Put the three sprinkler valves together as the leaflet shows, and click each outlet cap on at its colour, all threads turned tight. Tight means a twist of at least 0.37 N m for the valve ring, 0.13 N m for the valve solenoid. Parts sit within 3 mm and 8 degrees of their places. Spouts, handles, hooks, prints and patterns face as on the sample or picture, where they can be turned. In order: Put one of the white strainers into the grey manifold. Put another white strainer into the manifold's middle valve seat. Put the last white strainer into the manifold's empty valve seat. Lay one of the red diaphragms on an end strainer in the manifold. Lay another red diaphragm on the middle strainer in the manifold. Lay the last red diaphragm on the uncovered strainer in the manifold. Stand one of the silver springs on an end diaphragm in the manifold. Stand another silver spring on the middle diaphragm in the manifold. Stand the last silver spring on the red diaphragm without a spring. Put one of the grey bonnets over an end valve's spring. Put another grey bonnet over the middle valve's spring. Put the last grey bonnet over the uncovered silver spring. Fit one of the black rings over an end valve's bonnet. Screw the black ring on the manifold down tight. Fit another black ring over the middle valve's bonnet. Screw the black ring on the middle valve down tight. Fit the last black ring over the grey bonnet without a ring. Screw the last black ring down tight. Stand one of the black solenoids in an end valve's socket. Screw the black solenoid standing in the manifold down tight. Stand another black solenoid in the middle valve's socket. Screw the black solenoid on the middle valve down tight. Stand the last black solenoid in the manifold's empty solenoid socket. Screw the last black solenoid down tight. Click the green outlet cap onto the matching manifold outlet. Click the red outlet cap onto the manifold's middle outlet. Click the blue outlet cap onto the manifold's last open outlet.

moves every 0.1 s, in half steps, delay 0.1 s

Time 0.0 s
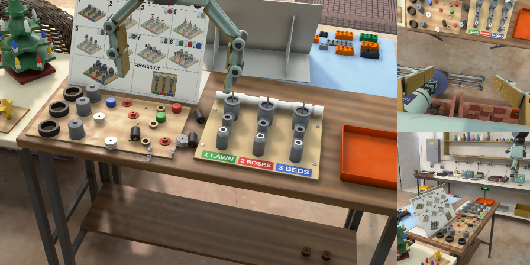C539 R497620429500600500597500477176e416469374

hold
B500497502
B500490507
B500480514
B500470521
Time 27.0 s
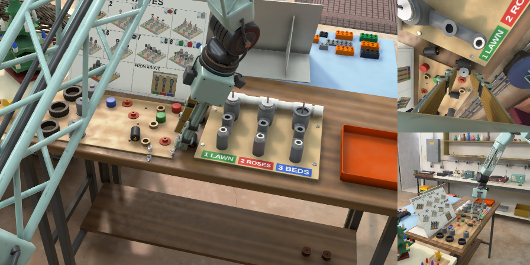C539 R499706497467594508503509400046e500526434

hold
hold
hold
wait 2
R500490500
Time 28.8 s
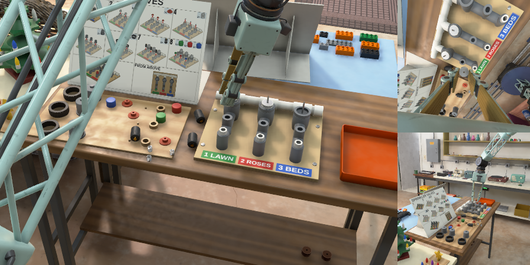C539 R530676503478597508505510401030e504512421

R603482523496502485500
R603484523497502483500
R605488523497502483500
R603494523495502482500
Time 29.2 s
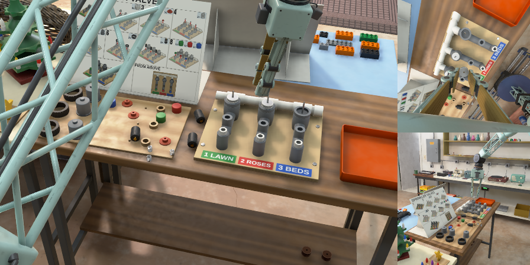C539 R551671508487599505506506400030e510518422

R603500523495504482500
R595510523497504483500
R584522518497504486500
R559536513498502489500
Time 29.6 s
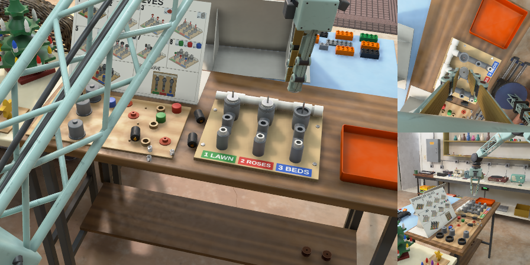C539 R572671512496600501504501400030e517527425

R535544509498502492500
R514540505
R504528501
R500514500
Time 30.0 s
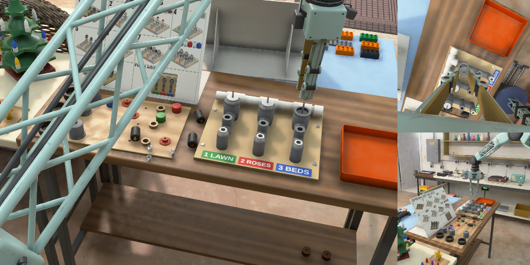C539 R578679513499600500502500400030e521536429

hold
hold
hold
R498506499
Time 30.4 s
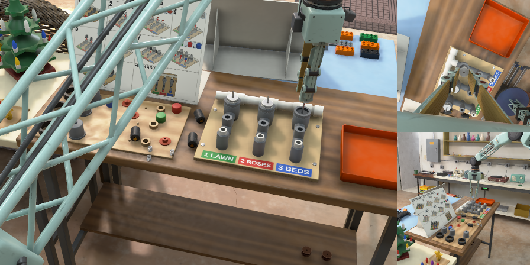C539 R578680513500600500502500400030e521536429

R498514499
R500520500
R502522501
R502524501
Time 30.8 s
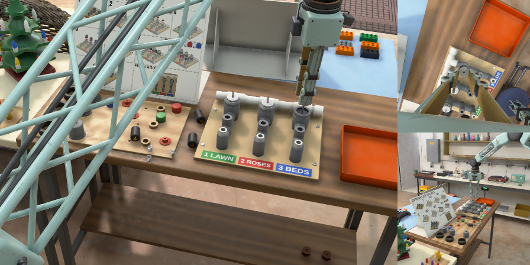C539 R578683513500600500503500400030e521537430

R500528500
R500530500
R500528500
R500522500
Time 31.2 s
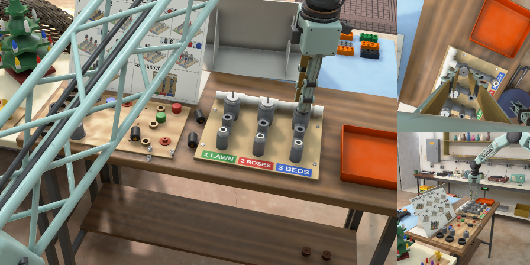C539 R578689513500600500503500400030e522540431

R500516500
R500508500
hold
hold
R500502500500500500513
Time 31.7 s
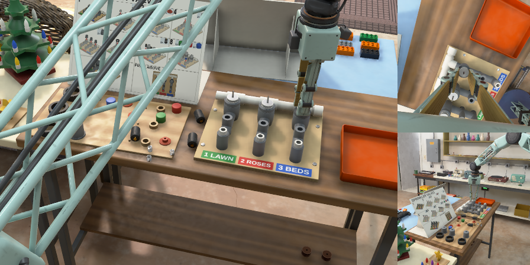C539 R578692513500600500502500400030e523542432

hold
hold
hold
hold
hold
